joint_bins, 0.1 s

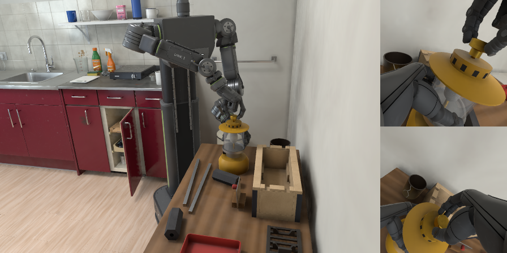R joints 96 21 -116 84 83 -33 25, 587 -4 226, -1 -2 -100, 70 71 -2, 27, tips 13 23 104, 20 61 105, 5 63 106, -9 36 47, -18 35 43. L joints 14 4 -40 85 137 46 -46, 585 3 120, 68 -57 -47, -65 -76 -1, 75, tips 13 4 105, 18 -85 106, 4 -82 105, -10 -79 102, -23 -79 90. Torso joints 816. Base. Camera 1562 -507 624, -88 30 -37, 34 94 -5

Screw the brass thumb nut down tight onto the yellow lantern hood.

113 124 151 105 158 100 53 83 128 128 128 128 128 128 128 128 128 128 128 128 128 128 128 128 128 128 128 128 128 128 190 128 128 128 128 128 128 128 128 128 128 128 128 128 128 128 128 128 128 128
